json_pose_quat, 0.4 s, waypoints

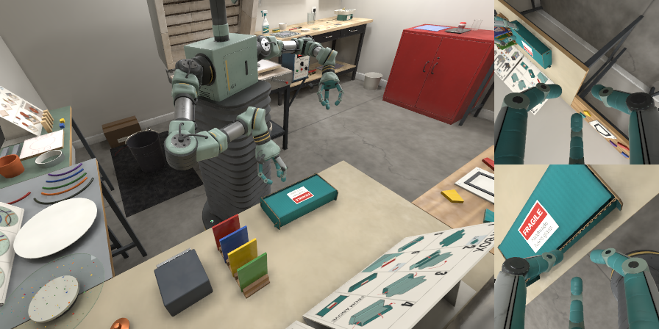R 450 -207 940, 44 -5 -90, -89 9 -45, 43, tips 0 -29 147, 26 15 146, -26 15 147. L 424 260 1047, 42 -61 -67, -38 55 -74, 47, tips 0 32 146, 28 -16 146, -27 -16 146. Base. Camera 822 -765 1549, -53 57 -63, 77 64 -7
{"right": {"position": [0.450, -0.207, 0.940], "rotation": [0.151, -0.653, 0.722, -0.172], "gripper": 0.043, "thumb": [0.000, -0.029, 0.147], "index": [0.026, 0.015, 0.146], "middle": [-0.026, 0.015, 0.147]}, "left": {"position": [0.424, 0.260, 1.047], "rotation": [0.122, -0.273, 0.871, -0.389], "gripper": 0.047, "thumb": [0.000, 0.032, 0.146], "index": [0.028, -0.016, 0.146], "middle": [-0.027, -0.016, 0.146]}, "base": [0.000, 0.000, 0.000]}

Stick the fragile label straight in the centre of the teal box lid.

{"right": {"position": [0.428, -0.246, 0.999], "rotation": [0.228, -0.750, 0.594, -0.183], "gripper": 0.044, "thumb": [0.000, -0.030, 0.147], "index": [0.025, 0.015, 0.147]}, "left": {"position": [0.424, 0.260, 1.048], "middle": [-0.026, -0.016, 0.147]}}
